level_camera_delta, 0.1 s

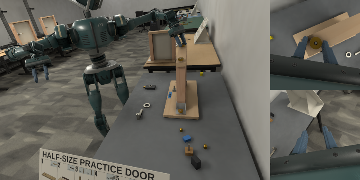R -504 262 723, 30 58 -76, -93 0 -37, 38. L 282 295 1100, 30 87 -40, -79 0 -61, 37. Base. Camera 1378, -7 48 88, 99 14 0

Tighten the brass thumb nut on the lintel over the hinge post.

R500500500 L500500499500452501500 B500500500
